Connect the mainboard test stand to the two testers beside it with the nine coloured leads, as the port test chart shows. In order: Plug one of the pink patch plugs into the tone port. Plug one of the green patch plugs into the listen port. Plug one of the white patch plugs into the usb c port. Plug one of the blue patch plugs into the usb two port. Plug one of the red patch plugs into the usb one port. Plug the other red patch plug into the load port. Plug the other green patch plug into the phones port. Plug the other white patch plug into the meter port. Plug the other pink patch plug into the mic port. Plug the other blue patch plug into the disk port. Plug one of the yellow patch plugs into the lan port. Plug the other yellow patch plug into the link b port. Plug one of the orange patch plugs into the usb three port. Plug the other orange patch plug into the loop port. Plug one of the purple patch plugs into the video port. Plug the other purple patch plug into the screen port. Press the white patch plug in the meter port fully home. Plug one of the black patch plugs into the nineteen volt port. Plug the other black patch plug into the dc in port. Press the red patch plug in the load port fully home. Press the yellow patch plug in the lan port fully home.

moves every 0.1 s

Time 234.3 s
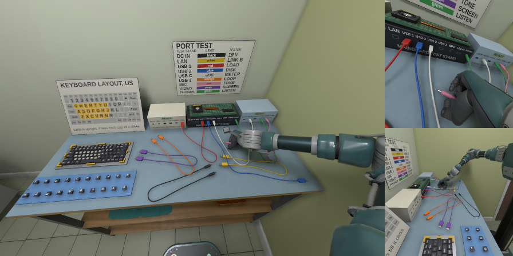C545 R551642359475597508531500595010t518529606i518565608m507544574r490540566l479539559e610556283 E496545

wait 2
Rt500505500i501495500
R499500499
Ri500495500
Ri500495500
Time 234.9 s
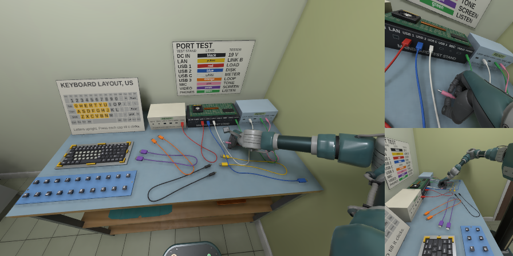C545 R551642359475597508531500595004t518533606i519560608m507544574r490540566l479539559e610556283 E496545

R500500499i500495500
Rt500502500i501495500
Rt500503500i501495500
R499499498t500501499i500497498
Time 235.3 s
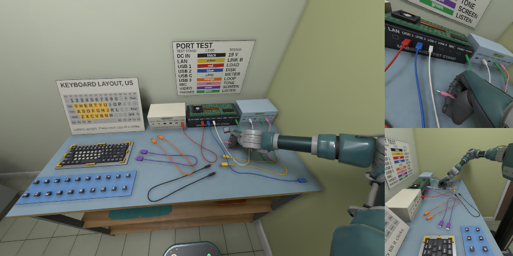C545 R551642359475597508531500595000t518535606i519555608m507544574r490540566l479539559e610556283 E496545

R499494499500501500500t501508495i502492494m500500497r500500498l500501498
R499489500500503500500t502515491i503486490r500500497l501500497
R499487502500509500500t502517490i503485490m500500497r500500497l501500497
R499491503500515500500t501513494i501487493m500500497r500500497l501501498
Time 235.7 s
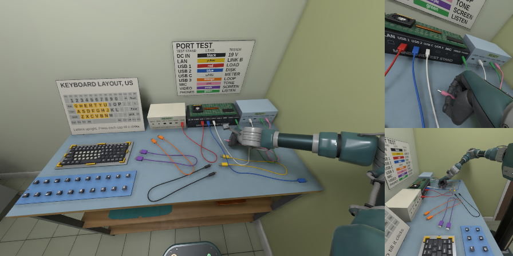C545 R551639359476597509536500593000t518536605i519554607m507544571r490540563l479539557e610555283 E496545

R498493504500518500500t500508496i501491495m500500497r500500497l501500498e491499512
R498494505500518500500t500507497i501493496m500500497r500500497l500500498e489498514
R498493505500518500500t501508496i502492495m500500497r500500497l500500498e489498514
R498494505500519499500t501507496m500500497r500500497l500500498e488501515
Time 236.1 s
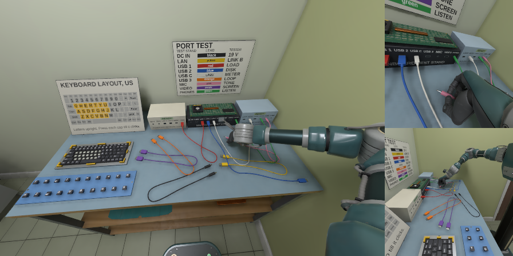C545 R551636362479597516561500579000t518536606i519554608m507544567r490540560l479540554e606554288 E496545

R498494505500519499500m500500497l500501498e486501516
R498494505500518500500t501508496m500500497r500501498e486500515
R498493505500518500500t501507496l500501499e485499515
R498493504500519500500m500501498l500501499
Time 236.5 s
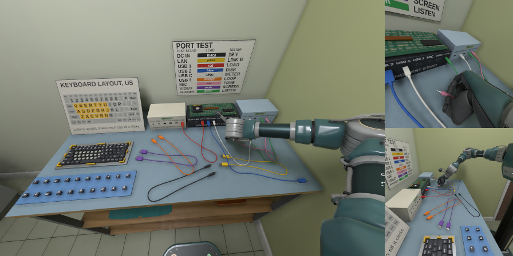C545 R551633365484597521580500560000t518536606i520554608m507544564r491541557l479541552e601553294 E496545

R498494504500519500500r499501499
R498494505500518500500l500501499
R498494505499518500500r499501499
R498493505499518499500r500502499
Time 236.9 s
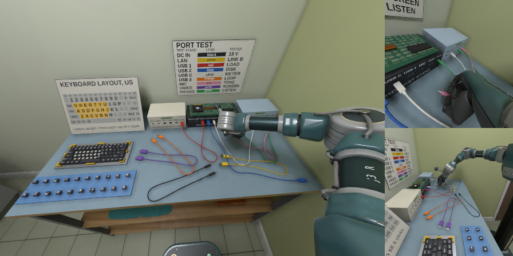C545 R551631367489597524592501540000t518536606i520554608m507545563r490541556l478542551e594553300 E496545

R498493505500519499500
R498494505500518500500
R498494504500517500500
R498495503500514500500
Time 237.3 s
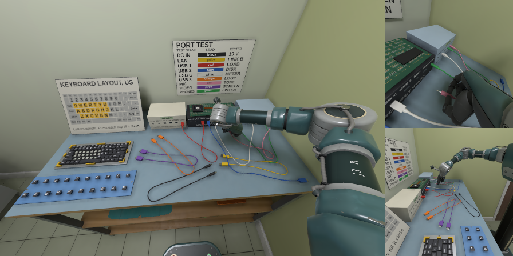C545 R550628369497597525599500512000t518536606i520554608m507545563r490543556l478542551e588554305 E496545

R498497502500508500500
hold
hold
hold
hold
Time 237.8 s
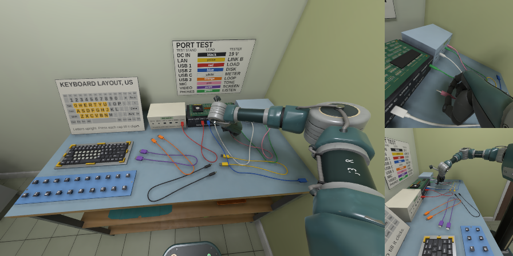C545 R550628370498597526600500508000t518536606i520554608m507545563r490543556l478542551e586554306 E496545

R499500507499502499500
R498500516497505499500
R497501523496505499500
R497502524497505499500e474502513
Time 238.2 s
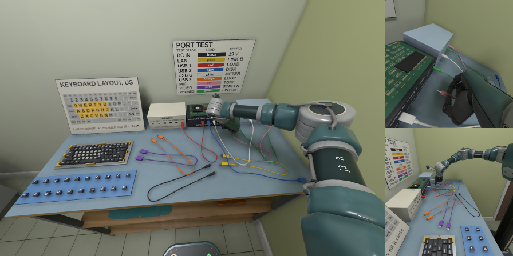C545 R550628376500598522600499503000t518536606i520554608m507545563r490543556l478542551e580555309 E496545

R498503520498503499500
R499503515t501509496i501491494
R500503508t501511495i501489493
Rt501508497i500492495
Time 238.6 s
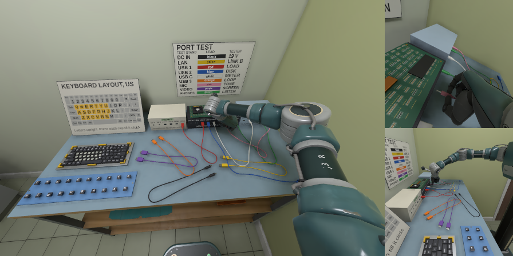C545 R550633382501598520600499500000t518536606i520554608m507545563r490543556l478542551e574559312 E496545

Rt501508496
hold
hold
R498500500
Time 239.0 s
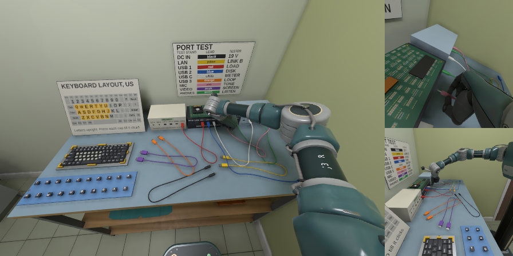C545 R550632383501598520600499500000t518536606i519554608m507545563r490543556l478542551e573559312 E496545

R498499501499501500500
R498499502498501500500
R499499503498501500500
R498500503
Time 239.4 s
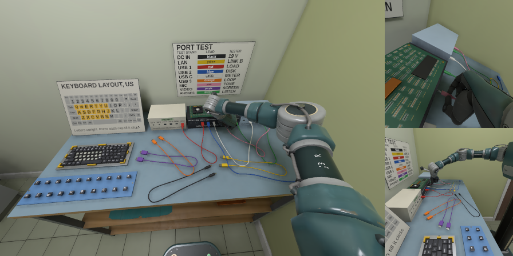C545 R550633384501598518600499499000t518536606i519554608m507545563r490543556l478542551e571559313 E496545

R498499503
R499499502
Rt501509496i502491494
Rt502511495i503489493
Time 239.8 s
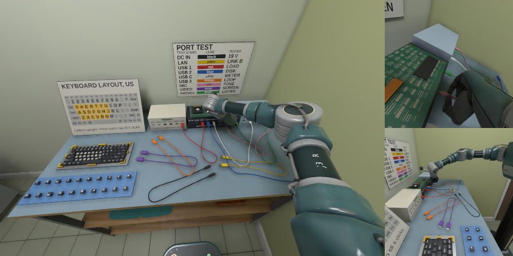C545 R549633385501598518600499499000t518536606i519554608m507545563r490543556l478542551e570559314 E496545

Rt502513493i503487491
Rt502515492i503486490
Rt503516490i504484488
Rt503518489i504483487
hold
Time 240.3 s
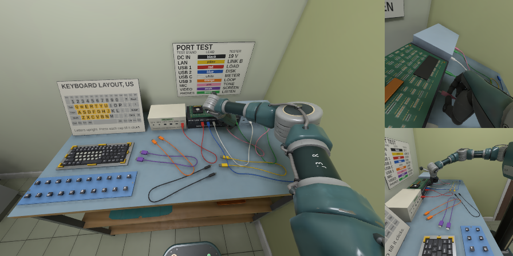C545 R549633385501598518600499499000t518536606i519554608m507545563r490543556l478542551e570559314 E496545

R500498502
hold
hold
hold
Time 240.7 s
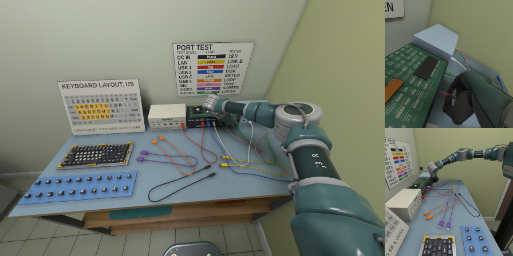C545 R549633385501598518600499499000t518536606i519554608m507545563r490543556l478542551e570559314 E496545

R500499498
R500499495
R500499494
Rt502514492i503486490
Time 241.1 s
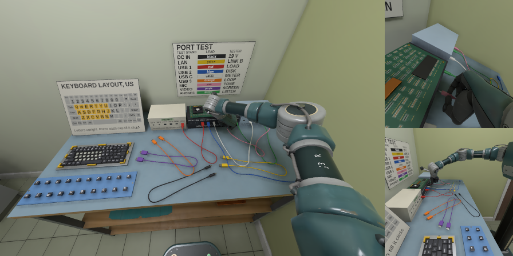C545 R550633383501598518600499499000t518536606i519554608m507545563r490543556l478542551e571559313 E496545

Rt501510495i502490493m500500499r500501499
Rt501507497i501492495
Ri501491494
hold
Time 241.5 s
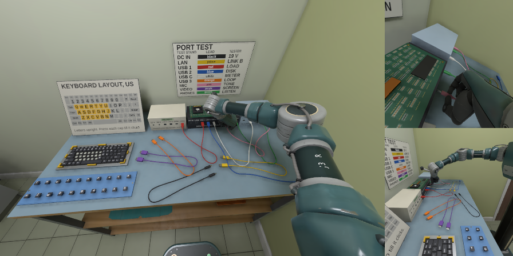C545 R550632383501598518600499499000t518536606i519554608m507545562r490544555l478542551e572559313 E496545

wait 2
R499499499500499500500
R499498500500498500500
R499497500500497499500
R499497501500497499500
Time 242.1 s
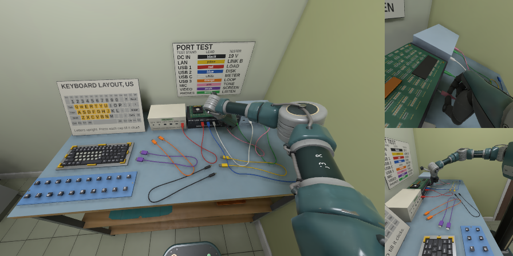C545 R549632384501598518600498502000t518536606i519554608m507545562r490544555l478542550e572558313 E496545

R499498502
R499499503
R499501502
R499502500
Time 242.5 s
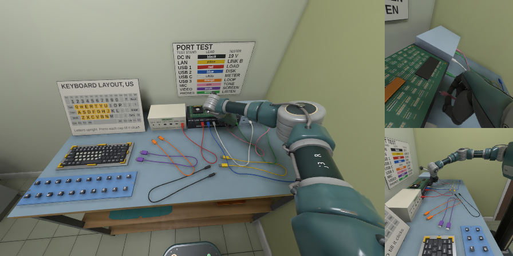C545 R549632385501598518600498503000t518536606i519554608m507545562r490544555l478542550e571559313 E496545

R500502499
R501502499
hold
R500501500
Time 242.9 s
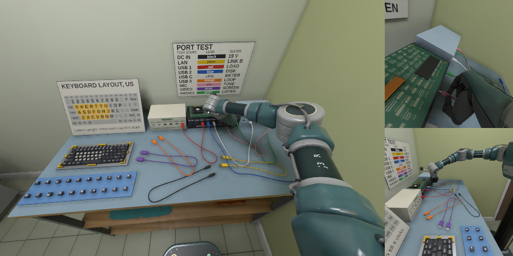C545 R550633385501598518600498503000t518536606i519554608m507545562r490544555l478542550e571559313 E496545

R499499500
R498497500
Rt502510495i502490493m500500501
Rt502512494i503488492
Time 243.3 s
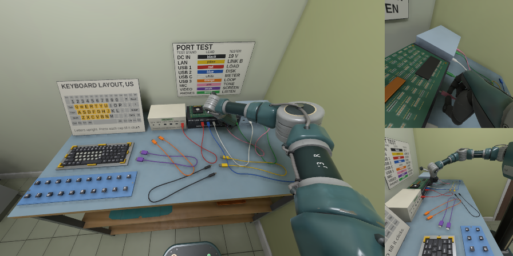C545 R550633385501598518600498503000t518536606i519554608m507545562r490544555l478542550e571559313 E496545

Rt502514492i502486490
R499499499t503516491i503485489
Rt502514492i503486490
Rt502513493i503487491
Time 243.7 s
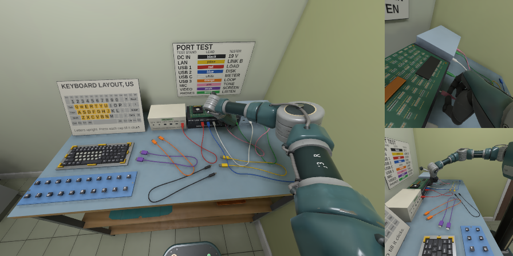C545 R549633385501598518600498503000t518536606i519554608m507545563r490544555l478542550e571559313 E496545

Rt502508496i502491494m500500499
R499499500500502500500
R499499502500503500500
R498499503500503500500t501511494i500489492m500500501
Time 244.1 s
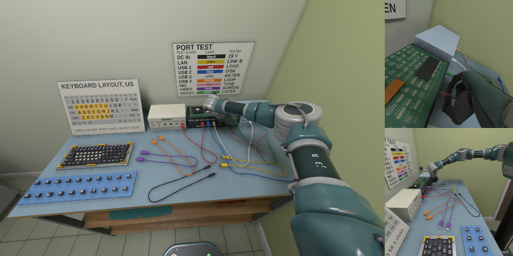C545 R550633386502598517600498500000t518536606i521554608m507545562r490544555l478542550e570559314 E496545

R497499504500503500500t502513493i501487491
R497499505500503501500t503515492i501485489
R497499505t504517490i502484488
R499499505501502500500t504519488i504482486
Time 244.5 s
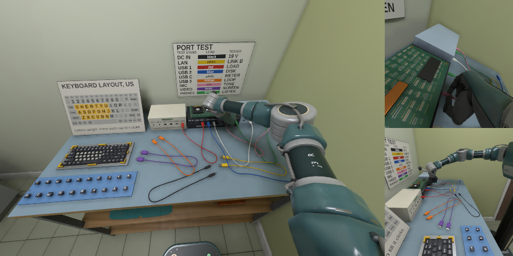C545 R549633387502599517600499497000t517536606i519554608m507545563r490544555l478542550e568560315 E496545

R499499506
R499499507i505481485
R499499507500501500500t505519488
R499499506
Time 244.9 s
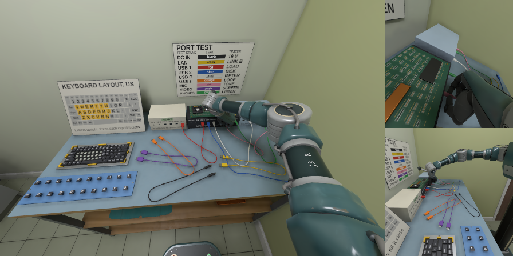C545 R549633389502598517600498496000t515537605i519554608m507545563r490544555l478542550e566561316 E496545

hold
hold
hold
R499498501500498500500
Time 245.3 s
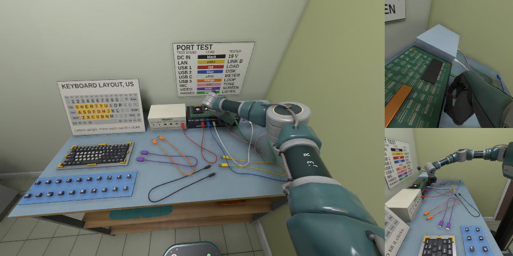C545 R549633389502598517600499495000t515537605i519554608m507545563r490544555l478542550e565561315 E496545

R499499500500497500500
R499499499500496500500
R499499498500496500500
hold
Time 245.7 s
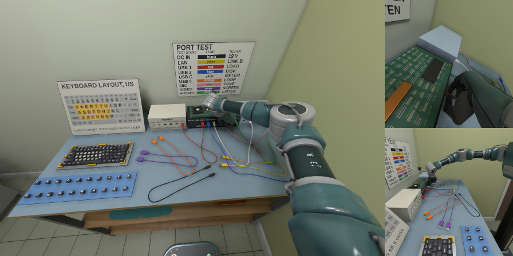C545 R549633389501598517600499500000t516537605i519554608m507545563r490544555l478542550e567560315 E496545

hold
Rt505517490i504483487
Rt506519489i505481486
R499499499
hold
Rt504514492i503485490
Rt501505498i501494497
Rt500499500i500501500
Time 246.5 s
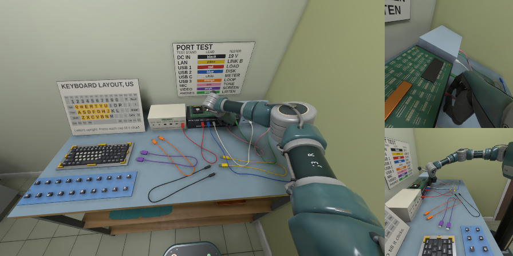C545 R549633388501598517600499501000t517537606i519555608m507545563r490544555l478542550e568560314 E496545

Rt500499500
Rt500498500i500502500
Rt500497500i499502500
Rt500495500i499506499m500499502r500499501l500499501
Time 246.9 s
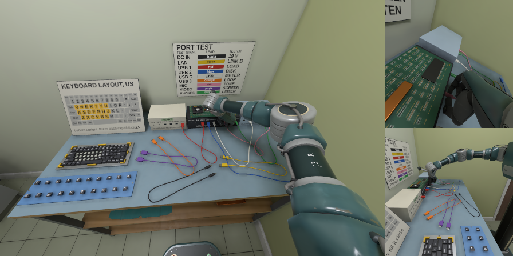C545 R549633388501598517600499501003t517534606i518558608m507545563r490544555l478542551e568560314 E496545

Ri499507499m500499505r500496503l501497503
Rt501499501i500504500m500498507r500498504l500499504
Ri500501500m500499507r500501506l500499503
Ri500499500m499500506r500500506l500499505
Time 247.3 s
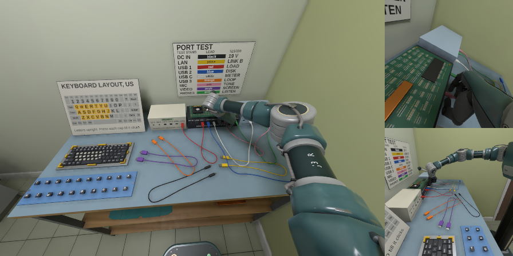C545 R549633388501599517600499501006t517532607i518563608m507543571r490542561l478540555e568560314 E496545

Rl501499504
R499498498r500498503l501500504
R499492498501500500500r500500502
R499486497502499500500m500500501r500500502
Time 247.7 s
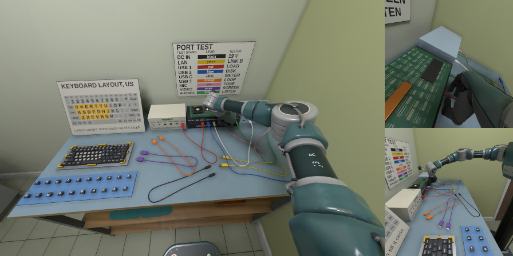C545 R549631388501598518600499501006t518532607i518563608m506543573r490540565l479539559e568559314 E496545

R500482491507498500500
R501483484512497500500
R502484480516497501500
R501486479516497501500
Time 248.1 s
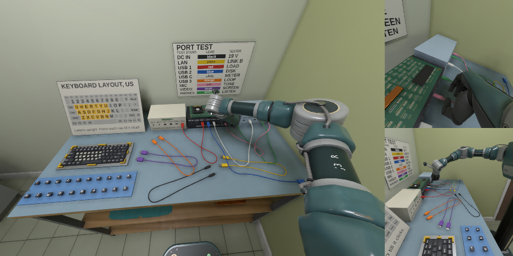C545 R550624383499594535600499505006t518532607i518563608m506543574r490540566l479539560e578555310 E496545

R499487482514497502500
R499490486511497501500
R499495492
hold
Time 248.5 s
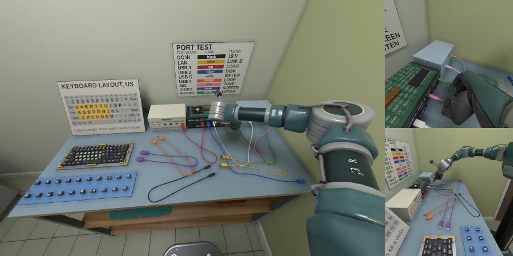C545 R550621379497588547600500508006t518532607i518563608m506543574r490540566l479539560e586553306 E496545

R499499499500500500500
R499499499
hold
hold
B500503500
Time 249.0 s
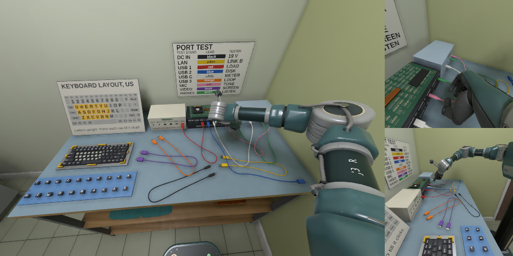C545 R550621379496588547600500508006t518532607i518563608m506543574r490540566l479539560e586553306 E496545

B500514500
B500530500
B500545500
B500556500
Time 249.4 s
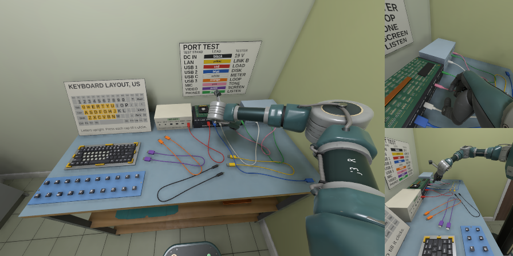C545 R548621379496588546600500508006t518532607i518563608m506543574r490540566l479539560e588553306 E496545

B500561500
B500561500
B500556500
B500546500
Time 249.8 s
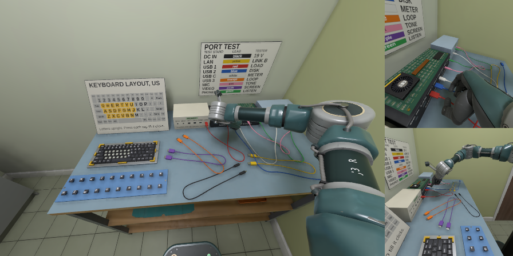C545 R550621379497588546600499508006t518532607i518563608m506543574r490540566l479539560e590553306 E496545

B500533499
B500517500
hold
hold
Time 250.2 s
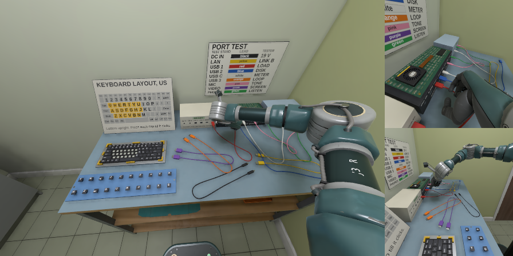C545 R550621379497588546600500508006t518532607i518563608m506543574r490540566l479539560e587553305 E496545

hold
hold
hold
hold
